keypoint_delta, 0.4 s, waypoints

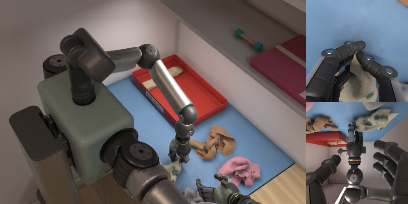R 220 1178 697, -43 50 75, -86 4 -51, 59, tips 0 -39 145, 23 38 147, 0 38 146, -23 38 147. L 121 1322 897, -4 100 4, 76 5 -65, 0, tips 0 7 145, 23 4 144, 0 -10 149, -23 7 143. Base. Camera 1349, 0 73 69, 100 -1 0

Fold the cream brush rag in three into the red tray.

R500500500504500502496500497t500500500i500500500m500500500r500500500 L500497500t500485492i500500500m500515494r500501500 B500500500
